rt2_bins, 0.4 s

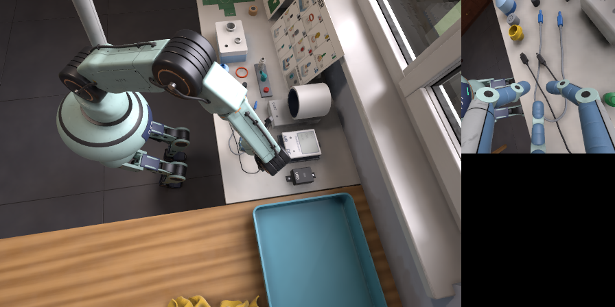R 427 -59 94, -26 63 -73, 54 -54 -65, 27, tips 0 -22 147, 19 11 146, -19 11 146. Base. Camera 352 -428 913, 2 33 -94, 100 2 3

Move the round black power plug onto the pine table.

0 132 150 108 122 168 93 205 128 128 128 128 128 128 128 128 128 128 128 128
